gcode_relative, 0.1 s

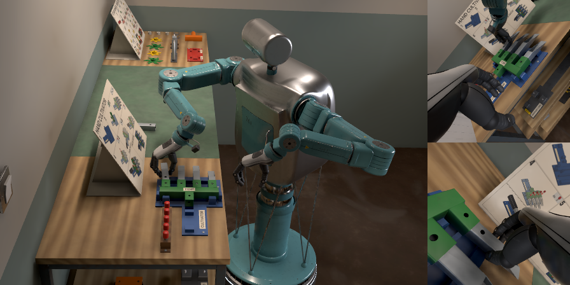R 553 -24 44, -3 -4 -100, 90 -43 -1, 20, tips 16 27 124, 24 61 126, 6 62 125. L 408 300 143, -1 0 -100, -71 70 0, 47, tips 15 -15 124, 24 -78 125, 7 -78 125. Base. Camera 1357 1408 1137, -50 -70 -50, -83 56 5

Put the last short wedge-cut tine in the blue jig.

T1 G91 G1 X-0.2 Y1.8 Z-1.2 A0.7 B-0.3 C-0.6 S5.1
T2 G91 G1 X0.0 Y0.0 Z0.0 A0.0 B0.0 C0.0 S47.7
